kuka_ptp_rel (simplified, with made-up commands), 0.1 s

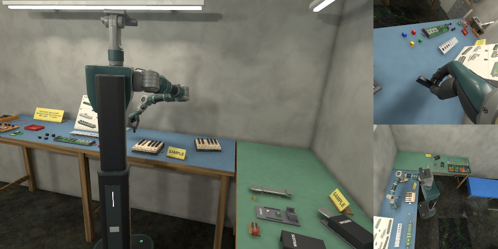R joints 70 39 -93 92 95 -49 -43, 504 -36 95, 1 -8 -100, 3 100 -8, 6, tips 14 35 124, 24 56 126, 6 57 125, -10 43 56, -22 41 51. Torso joints 831. Base. Camera -1089 -217 590, 95 -13 -28, -12 -99 5

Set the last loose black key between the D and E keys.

PTP_REL {A1 0.51, A2 -0.33, A3 -0.62, A4 -0.47, A5 2.84, A6 -3.35, A7 -8.24}
GRIP(0.0)
